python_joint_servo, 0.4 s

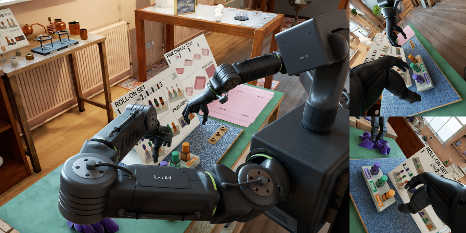R joints 104 46 -102 118 76 -54 39, 491 -78 1071, 0 0 -100, 77 64 0, 41, tips 12 12 105, 20 66 106, 6 67 106, -8 34 55, -18 33 50. L joints 119 62 -116 126 104 -45 -6, 429 138 1083, 1 0 -100, -43 90 -1, 70, tips 13 2 104, 20 -81 105, 5 -80 105, -8 -34 55, -18 -33 50. Torso joints 762. Base. Camera -168 626 1678, 63 -57 -52, -67 -74 0
right.servo_j([1.822, 0.808, -1.777, 2.059, 1.321, -0.934, 0.682])
right.gripper.move(0.041)
right.move_thumb(0.012, 0.012, 0.105)
right.move_index(0.020, 0.066, 0.106)
right.move_middle(0.006, 0.067, 0.106)
right.move_ring(-0.008, 0.034, 0.055)
right.move_little(-0.018, 0.033, 0.050)
left.servo_j([2.073, 1.078, -2.019, 2.191, 1.812, -0.786, -0.101])
left.gripper.move(0.070)
left.move_thumb(0.013, 0.002, 0.104)
left.move_index(0.020, -0.081, 0.105)
left.move_middle(0.005, -0.080, 0.105)
left.move_ring(-0.008, -0.034, 0.055)
left.move_little(-0.018, -0.033, 0.050)
torso.move(0.762)
base.move(0.000, 0.000, 0.000)

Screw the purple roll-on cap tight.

finish()
